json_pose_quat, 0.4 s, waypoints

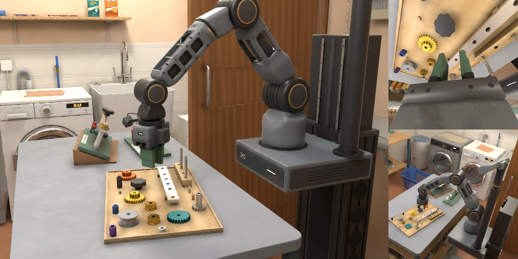R 521 61 96, 0 0 -100, -80 -60 0, 27. Base. Camera 804 1060 439, -36 -90 -24, -93 38 0
{"arm": {"position": [0.521, 0.061, 0.096], "rotation": [0.002, 0.894, -0.448, 0.001], "gripper": 0.027}, "base": [0.000, 0.000, 0.000]}

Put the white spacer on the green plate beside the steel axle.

{"arm": {"position": [0.554, 0.208, 0.071], "rotation": [-0.001, 0.862, -0.507, 0.002]}}
